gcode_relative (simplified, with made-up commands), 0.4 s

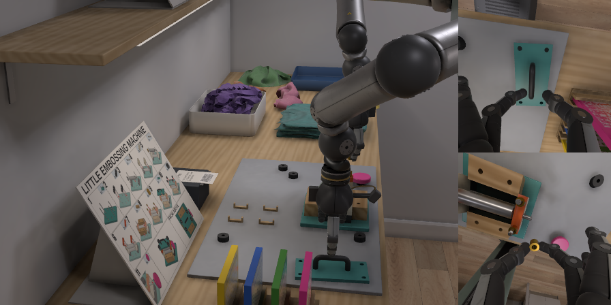R 355 -113 139, 0 0 -100, 41 -91 0, 11, tips 0 -16 144, 23 87 140, 0 13 146, -23 87 141. L 380 303 82, 0 1 -100, -7 100 1, 25, tips 0 22 145, 23 -102 129, 0 -20 147, -23 -102 129. Base. Camera 337 1568 765, 19 -92 -35, -98 -21 -1

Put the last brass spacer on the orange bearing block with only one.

T1 G91 G1 X-2.2 Y84.8 Z20.8 A-0.4 B-0.2 C-4.5 S0.0
T1 M100 (thumb) 0.0 -0.5 0.7
T1 M100 (index) 0.0 -4.6 2.8
T1 M100 (middle) 0.0 0.5 0.5
T1 M100 (ring) 0.0 -4.9 2.1
T2 G91 G1 X0.2 Y0.6 Z-0.2 A0.0 B0.0 C0.0 S24.6
